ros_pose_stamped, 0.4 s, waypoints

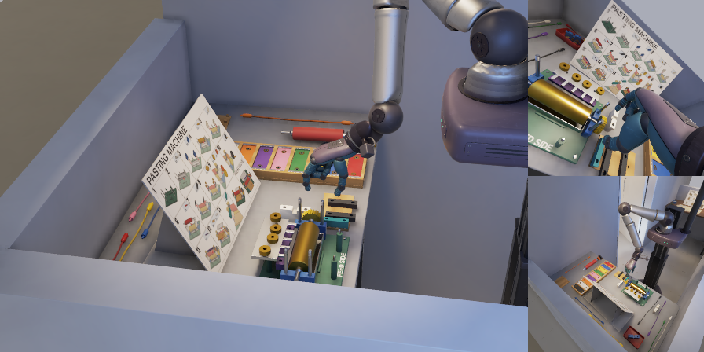R 409 -59 144, 11 4 -99, 99 0 11, 36, tips 15 11 124, 15 82 125, 6 44 74, -10 41 65, -22 40 58. Base. Camera 221 1437 1156, 18 -82 -54, -98 -20 -3
pose: {position: {x: 0.4091, y: -0.0586, z: 0.1438}, orientation: {x: 0.705, y: 0.707, z: 0.053, w: 0.027}}
gripper: {position: 0.0364}
thumb: {thumb_x: 0.0150, thumb_y: 0.0114, thumb_z: 0.1239}
index: {index_x: 0.0149, index_y: 0.0816, index_z: 0.1252}
middle: {middle_x: 0.0062, middle_y: 0.0438, middle_z: 0.0741}
ring: {ring_x: -0.0102, ring_y: 0.0411, ring_z: 0.0649}
little: {little_x: -0.0216, little_y: 0.0397, little_z: 0.0584}
base: {forward: 0.0000, left: 0.0000, turn_left: 0.000}

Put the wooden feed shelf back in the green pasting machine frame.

pose: {position: {x: 0.3878, y: -0.1509, z: 0.1025}, orientation: {x: 0.706, y: 0.708, z: 0.007, w: 0.002}}
gripper: {position: 0.0365}
thumb: {thumb_x: 0.0151, thumb_y: 0.0112, thumb_z: 0.1239}
index: {index_x: 0.0150, index_y: 0.0823, index_z: 0.1252}
middle: {middle_x: 0.0063, middle_y: 0.0438, middle_z: 0.0742}
ring: {ring_x: -0.0102, ring_y: 0.0401, ring_z: 0.0659}
little: {little_x: -0.0214, little_y: 0.0386, little_z: 0.0599}
base: {forward: 0.0000, left: 0.0001, turn_left: 0.000}
